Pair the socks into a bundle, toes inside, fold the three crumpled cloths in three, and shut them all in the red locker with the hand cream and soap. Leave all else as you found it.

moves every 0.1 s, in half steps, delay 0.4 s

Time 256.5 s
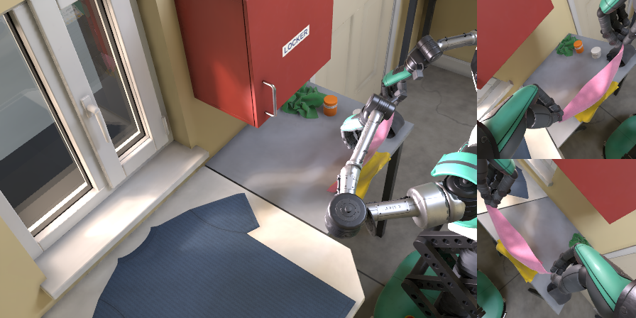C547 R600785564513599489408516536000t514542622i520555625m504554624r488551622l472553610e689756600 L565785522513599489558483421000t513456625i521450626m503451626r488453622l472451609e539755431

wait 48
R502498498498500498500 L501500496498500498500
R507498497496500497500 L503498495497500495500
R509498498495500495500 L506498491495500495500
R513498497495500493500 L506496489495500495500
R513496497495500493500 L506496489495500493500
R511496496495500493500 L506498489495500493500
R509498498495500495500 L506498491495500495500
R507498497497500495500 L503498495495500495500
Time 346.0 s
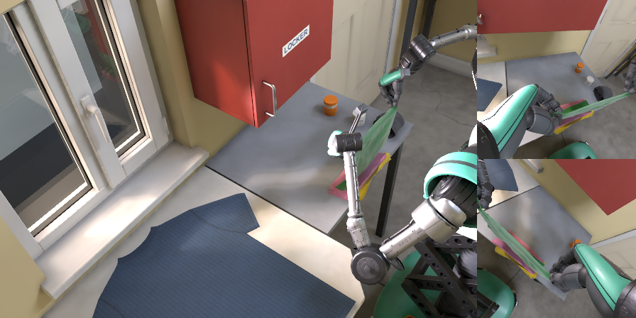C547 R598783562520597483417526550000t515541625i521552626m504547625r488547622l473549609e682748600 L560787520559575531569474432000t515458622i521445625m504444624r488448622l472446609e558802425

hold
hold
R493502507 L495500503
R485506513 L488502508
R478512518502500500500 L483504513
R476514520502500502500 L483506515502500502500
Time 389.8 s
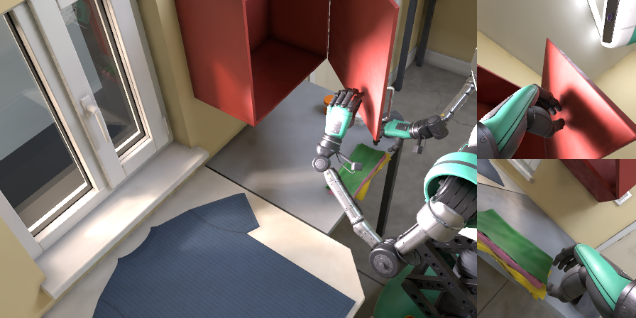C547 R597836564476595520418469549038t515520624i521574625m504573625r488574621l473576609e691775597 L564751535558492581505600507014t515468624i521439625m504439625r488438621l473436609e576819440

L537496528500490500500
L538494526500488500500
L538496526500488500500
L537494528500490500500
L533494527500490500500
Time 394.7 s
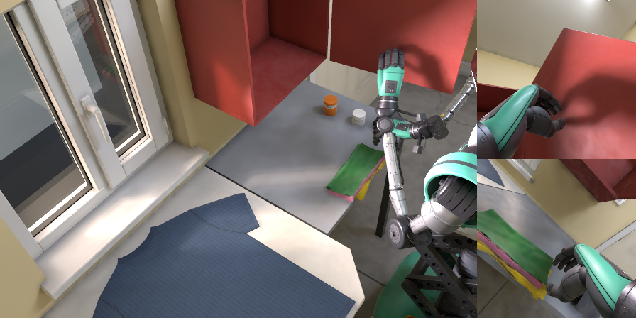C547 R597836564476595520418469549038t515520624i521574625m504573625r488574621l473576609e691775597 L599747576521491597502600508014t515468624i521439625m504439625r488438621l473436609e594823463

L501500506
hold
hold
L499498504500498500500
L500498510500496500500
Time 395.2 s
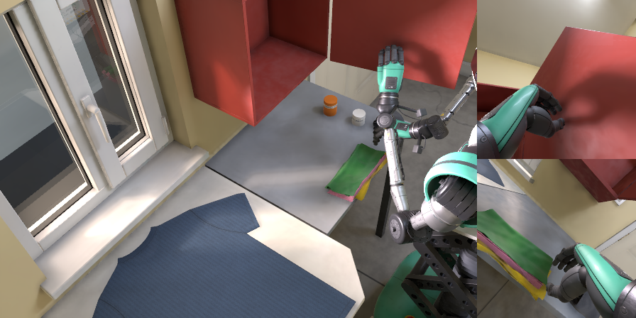C547 R597836564476595520418469549038t515520624i521574625m504573625r488574621l473576609e691775597 L599748580518491598502600508014t515468624i521439625m504439625r488438621l473436609e595822466

L501500516500496500500e502496513
L500500518500496500500e500494512
L501498516e502496513
L502500513500498500500e504498509
hold
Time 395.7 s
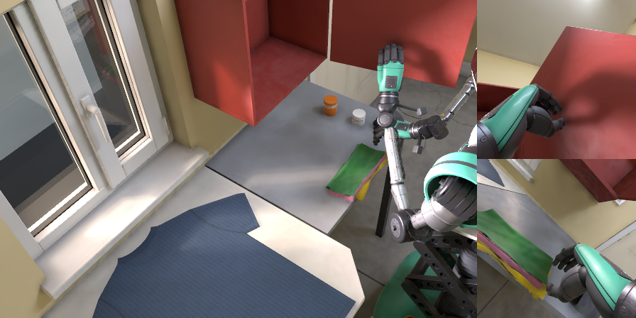C547 R597836564476595520418469549038t515520624i521574625m504573625r488574621l473576609e691775597 L599747582517491598502600509014t515468624i521439625m504439625r488438621l473436609e596822468

hold
hold
R502498500499500504500t500498500i500502500m500502500r500502500l500502500 L497502493498498500500t500503500i500498500m500498500r500499500l500498500
R502496498501500506500t500497500i500503500m500504500r500503500l500503500 L492504480t500505500i500497500m500497500r500497500l500497500e480504476
R503496495502500509500t500496500r500504500l500503500 L487504465496496497500i500497500m500497500
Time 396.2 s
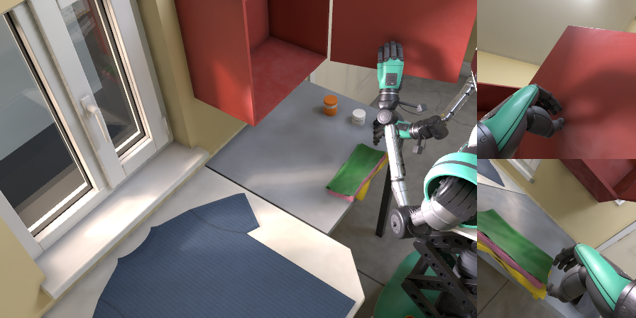C547 R597836564476595520418469549038t515520624i521574625m504573625r488574621l473576609e691775597 L599747585515491599501600509013t515467624i521439625m504439625r488438621l473436609e596821470

R502496492502498511500i500502500m500503500 L483506454495494497500i500497500m500498500l499498500
R504496493502498513500t501497500i500503500m500503500r500503500l500503500 L480510449495494497500t500502500i500497500m500497500r500497500l499497500
R506494493503500515500 L477514451493494496500t500502500i500497500m500497500
R504494493503500517500t500497500i500503500m500503500r500503500l500504500 L475518452491492496500t500504500i500496500m500496500r500496500l500496500
R504496491503500517500l500502500 L471520451491490494500
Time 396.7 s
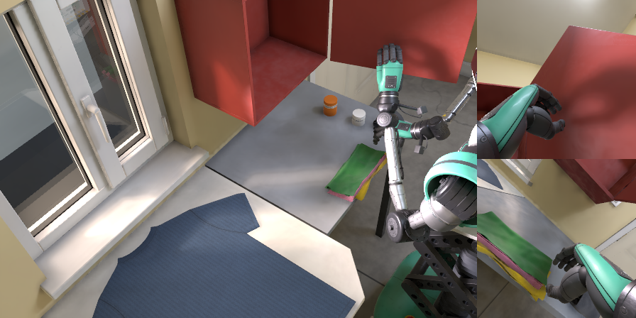C547 R597836564472594520420466549043t514518624i521576625m504576625r488576621l473579609e693775597 L597748581513493599502600507020t515471624i521436625m504436625r488435621l473433609e592821465

R504498491503498517500t500496500i500503500m500503500r500504500l500503500 L468526449489488494500t500505500i500496500m500496500r500495500l500495500
R504498489503498517500t500498500r500502500e502506498 L466534446487488493500t500503500r500497500l500497500
R502498490503500515500t500496500i500504500m500504500r500504500l500503500 L462540443485486493500t500505500i500495500m500495500r500495500l500495500
R502498490501500515500t500498500i499502500m500502500r500502500 L461544443484484491500t500503500i500498500m500497500r500498500l500498500
R502500490502498513500t500496500i499504500m500504500r500504500l500503500 L460548445482482490500t501505500i500495500m500495500r500495500l500495500
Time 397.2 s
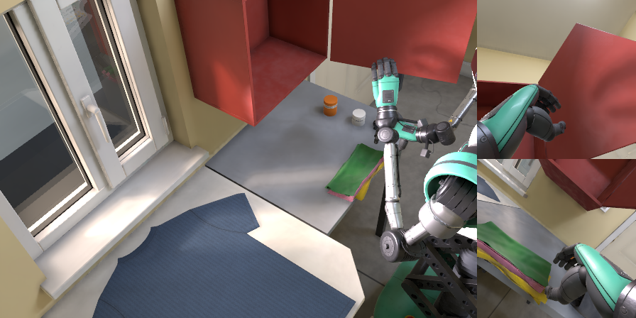C547 R597834562459589522425454547051t515514624i521580625m504580625r487580621l472583610e696777596 L590753568505500600506600499028t515475624i521431625m504431625r488431621l472429609e586823450

R502502492502498513500t500498500i500502500m500502500r500502500 L464552446482482490500t501503500i500498500m500498500r500498500l500498500
R500502492503500515500t500496500i500504500m500504500r500504500l500503499 L465554450481482492500t500506500i500494500m500495500r500495500l500495500
R500504490503500515500t500498500i500502500m500502500r500502500l500501500 L468556455481482492500t500502500i500498500m500498500r500498500l500498500
R498504487502500513500t500496500i500504500m500503500r500504500l500503499 L473558460482484490500t500506500i500494500m500494500r500494500l500495500e526484442
R498506487502500513500t500498500i500502500r500502500l500502500 L479558465484484491500t500502500i500498500m500498500r500498500l500498500e530486451
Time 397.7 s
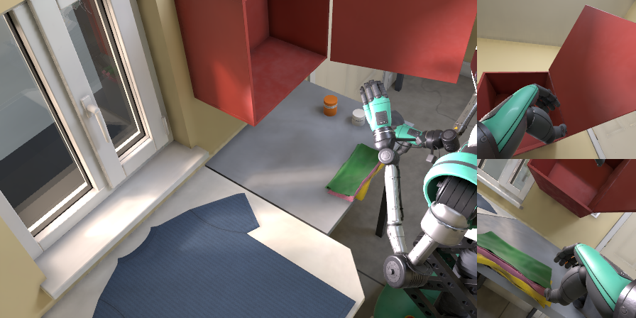C547 R598834559447582524432443545059t515510624i521584625m504584625r487585621l472587610e696780595 L578765553492515599514598486039t515480624i521426625m504426625r488426621l472424609e585822428

R498504489502498513500t500496500i500503500m500504500r500503500l500503499 L484558470485484493500t500505500i500495500m500495500r500495500l500495500
R498504489502498513500t500498500m500502500l500502499 L489562473485484493500t500502500i500499500m500498500r500498500l500498500
R500502490502500511500t500496500i500504500m500504500r500503500l500503499 L495570473483484493500t500505500i500495500m500495500r500495500l500496500
R500504492502500509500t500498500i500502500m500502500 L497578473483484493500t500502500i500498500m500498500r500498500l500499500
R500504492500500508500t500496500i500504500m500504500r500504500l500503499 L498582471484484491500t500505500i500495500m500496500r500496500l500496500
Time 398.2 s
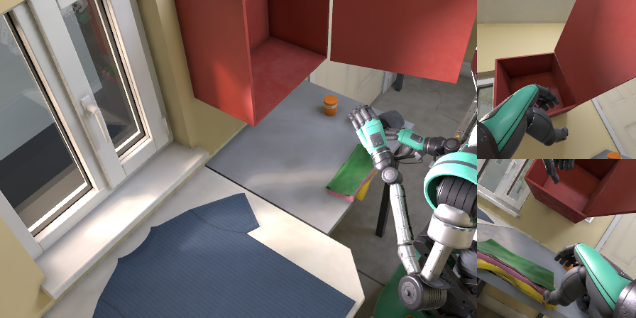C547 R597834556437574525440433544068t515506624i521589625m504588625r487589622l472591609e695784593 L570781541479532592525593473052t515487624i521420625m504420625r488419621l472417609e592818411

R499502496501500506500i500502500 L502584472484484491500t500502500i500498500m500499500r500498500l500498500e575490485
L504584472483484493500t500504500i500496500m500496500r500496500l500497499e575488491
L503584474483486493500t500502500i500499500m500498500r500498500l500499500e582488500
R500500498 L505580476485486493500t500504500i500496500m500495500r500496500l500496499e582488508
L505576476487488493500t500502500i500498500m500498500r500498500l500498500e579488514
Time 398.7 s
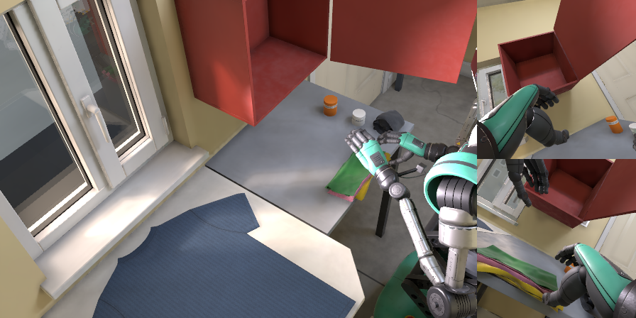C547 R596835554430567526446427542076t515502624i521592626m504593625r487593622l472594607e693787592 L568801532469547583536586464061t515491624i521415625m504415625r488415621l472413609e610817403

L506568481489490494500t500504500i500496500m500496500r500496500l500497499e571488521
L505558485489490496500t500502500i500498500m500499500r500498500l500499500e564488525
L505546487491492496500t500505500i500496500m500496500r500496500l500496499e554488525
L506536491495494497500e542490523
L503518495e522494513
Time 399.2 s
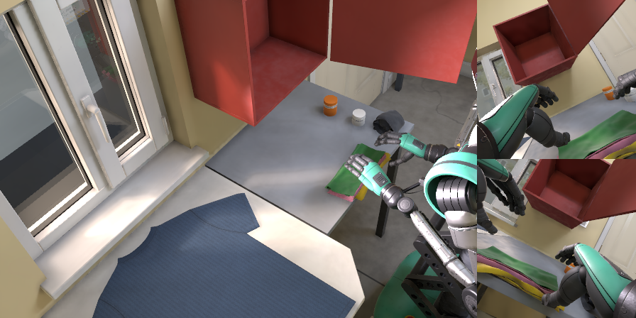C547 R596835553430566526447427542080t515499624i521594626m504595625r487595622l472595607e692788592 L569823525463560571547578458070t515496624i521410625m504410625r487410621l472408608e632814403

L500506498e505498503
Le498500500
Le498500500
Le498500500
Le498500500
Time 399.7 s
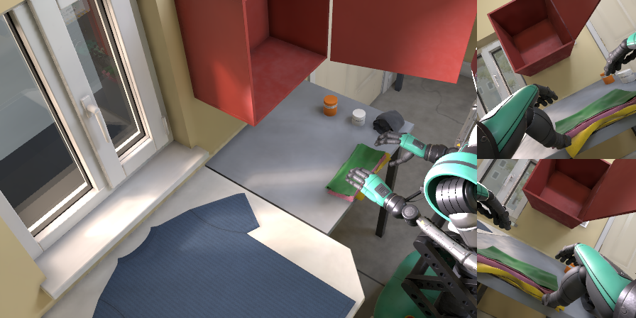C547 R596835554430566526447427542080t515499624i521594626m504595625r487595622l472595607e692788592 L570835522461566564551574456079t515501624i521406625m504406625r487406621l473406607e645811409

Le500500500
Le500500500
Le500500500
hold
Le484502489
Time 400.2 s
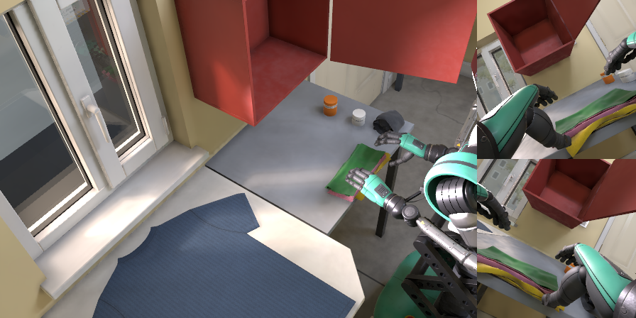C547 R596835554430566526447427542080t515499624i521594626m504595625r487595622l472595607e692788592 L570835522461566564551574456080t515501624i521406625m504406625r487406621l473406607e645811409

hold
Le467506479
R500506498 L502506500e464506476
R502514498 L502514498e469504481
R504522499502500502500 L503522496e471502484
R504530499501500504500 L504530499502500502500
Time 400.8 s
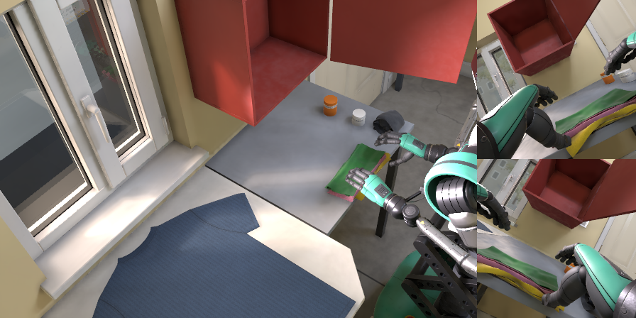C547 R596835554430566526447427542080t515499624i521594626m504595625r487595622l472595607e692788592 L570835522461566564552574456080t515501624i521406625m504406625r487406621l473406607e643811407

R503532496501500504500 L504532499504498503500
R503534496503500505500 L503536496504498503500
R504532499 L503534496504500503500
R504530499502502502500 L502530498
R500524500 L500524500502500500500
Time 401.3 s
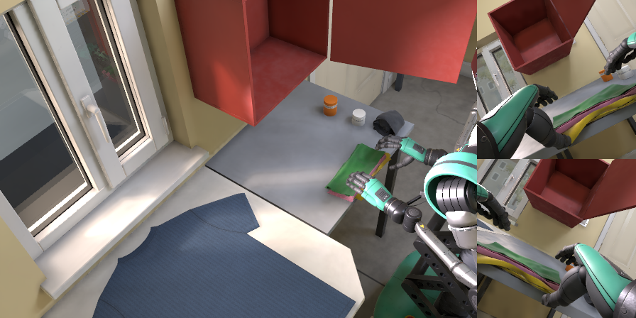C547 R597841553428564527448425542080t515499624i521594626m504595625r487595622l472595607e692790591 L570840521459565565551575457080t515501624i521406625m504406625r487406621l473406607e633813402

R495520503502500502500 L495520503502500500500
R493518507 L493516507502500502500
R488514510 L488516508
R487512512e486502499 L488514510
R488510510 L488512510
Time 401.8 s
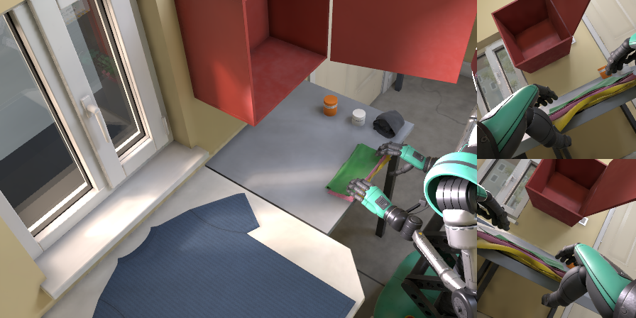C547 R597848553427562528451423541080t515499624i521594626m504595625r487595622l472595607e689795588 L571848521458562566550577460080t515501624i521406625m504406625r487406621l473406607e622814399

R490510508 L491510506
R493510505 L493508505
R495508503 L495508503498500498500
R497506504498500498500 L495508503
R497506504499500496500 L497506504496500497500
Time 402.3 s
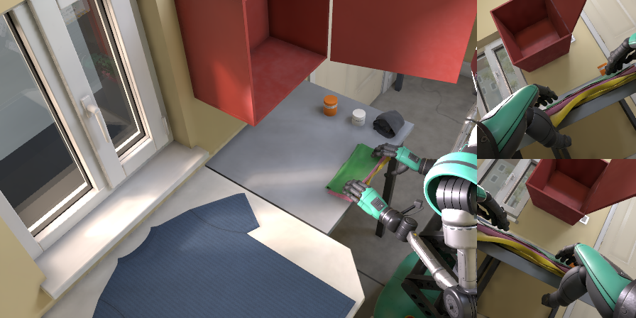C547 R594852555426561529451423540080t515499624i521594626m504595625r487595622l472595607e687796588 L568852523457561567549578460080t515501624i521406625m504406625r487406621l473406607e618816402

R497504504499500496500 L497504504
R498502502
hold
hold
hold
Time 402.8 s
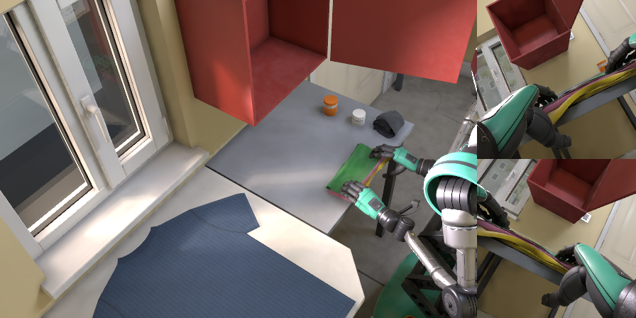C547 R593854556428563528450424541080t515499624i521594626m504595625r487595622l472595607e686796587 L567854524459563566550576458080t515501624i521406625m504406625r487406621l473406607e617817404

R500502500 L500500500
L500504500
R500504500
R500504500 L500504500
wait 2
Rr500499500
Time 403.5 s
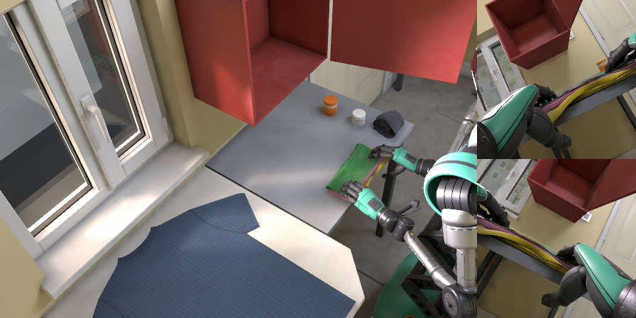C547 R593855557428563528449424541080t515499624i521594626m504595625r487595622l472595607e686796587 L566855524459563565550576458080t515501624i521406625m504406625r487406621l473406607e617817404

hold
Rt500502500i500498500m500498500r500497500l500499500 Lt500498500r500502500l499500500
Rt500506500r500494500l500495502 Lt500494501i500502500m500501500r500506500l500504501
R500500498t500503500m500497500r500497500l500499501 L502498500t500497500m500502500r500503500l500501500
R502498498t500503500i500499500m500499500r500494500l500496502 Lt500497500m500501500r500504500l500501501e510498502
R502498498t500507500i500496500m500497500r500493500l501496501 L502496498t500493500i500503500m500502500r500503500l499499500
R502498498t500501500i500501500m500499500r500496500l500499500 Lt500498500i500503500m500504500r500501500l499498499
R502498498500500502500t500505500i500498500m500498500r500495500l500498500 L500496498t500496500m500502500r500503500l500502500
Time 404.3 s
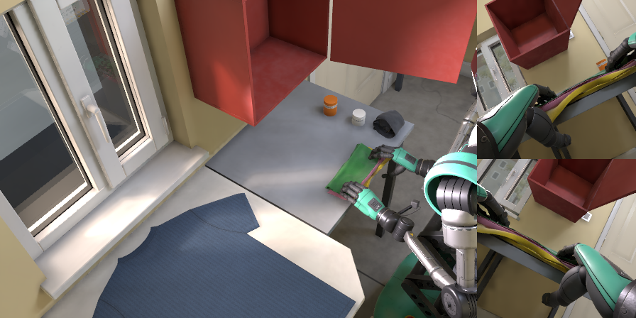C547 R593855557428563528449424541076t515503624i521593625m504594625r487593621l472593608e686797587 L566855524459563565550576458076t515498625i521407625m504406625r487409621l473410609e617818404

R502496498t500499500i500498500m500498500r500497500l500501500 L500496498t500501500i500502500m500502500r500502500l500501500
R502496498t500502500i500499500m500499500r500496500l500499501 L502496498i500501500r500504500l499501500
R502496498t500507500i500497500m500498500r500496500l500498500 L502496498502500500500t500496500i500503500m500502500r500504500l499500499
R502496498t500503500i500496500m500495500r500495500l500496500 L502496498t500499500r500502500l499497499
R502496498 L502496498502500502500t500497500i500505500m500505500r500502500l499498499
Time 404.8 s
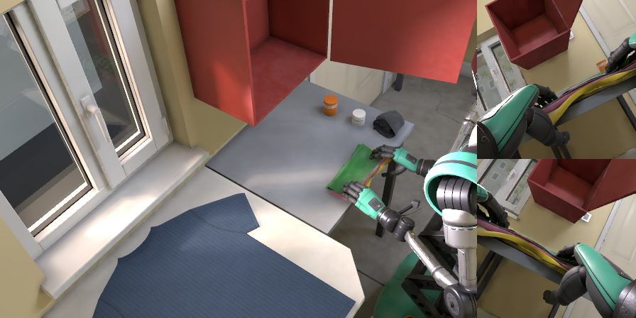C547 R593855556427563528450424541069t515507624i521591625m504591625r487590621l472589609e686796587 L567854524459563565550576458067t515493625i521411625m504410625r487412621l473413610e619817404

R502496498502500502500t500501500i500495500m500495500r500495500l500498500 L502496498t500497500i500505500m500505500r500503500l499497498
R502496498t500501500i500495500m500495500l500498500 L502496498m500505500
R502496498t500504500i500499500m500499500r500496500l500497500 L503496496i500501500m500501500r500505500l499500498
R502496498500502502500t500501500i500499500m500498500r500498500 L505496497502500500500t500493500i500504500m500502500r500505500l499503498
R503498496t500503500i500495500m500495500r500496500l500497500 Lt500496500i500504500m500505500r500503500l499498498
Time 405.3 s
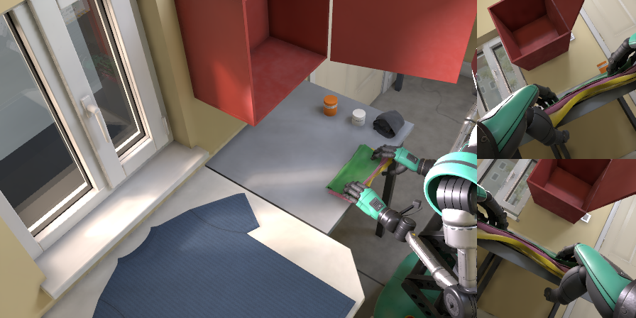C547 R594854556427563528450424541060t515511624i521586625m504586625r487586621l472586609e687796587 L567854524458562566549577459061t515491625i521415625m504414625r488415621l473417611e618817403

R503498496502500502500i500495500m500495500 L502498498502500502500t500498500i500502500m500502500r500503500l499501499
R502496498t500503500i500495500m500495500r500495500l500497500 L503496496502498502500t500494499i500504499m500504499r500505500l500505500
R502496498502500502500i500499500m500499500r500494500l500495500 Lt500498500i500503500m500504500r500502500l500504500
R502496498t500506500i500497500m500499500r500494500 L502498498502500502500t500497500m500502500r500504500l500505500
R502498498t500503500i500497500m500496500r500497500l500498500 L502498498m500501500r500501500l500501500
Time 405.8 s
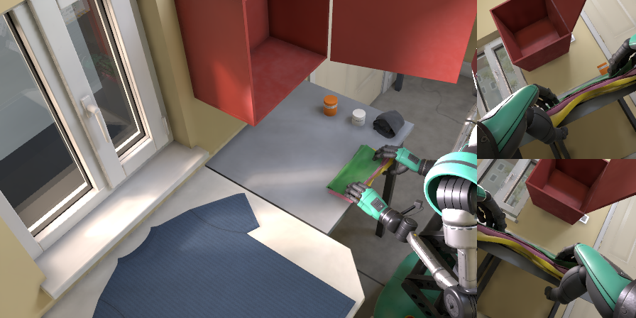C547 R595853555426561529452422541052t515514624i521581625m504581625r487582621l472582609e687797587 L568853523458561567549577460049t515485625i521421625m504419626r488421621l472417609e618816402

Rt500503500m500498500r500496500l500497500 Lt500499500m500501500r500503500l500503500
R502500498t500499500r500499500l500501500 Lt500494499i500503500m500502500r500503500l500503500
Rt500502500i500498500r500496500l500497500 Lt500499500i500501500m501500500r500501500l500501500
R500500500t500499500i500499500m500498500r500499500l500502500 Lt500501500i500501500m500502500r500498500l500498500
Rm500498500r500499500
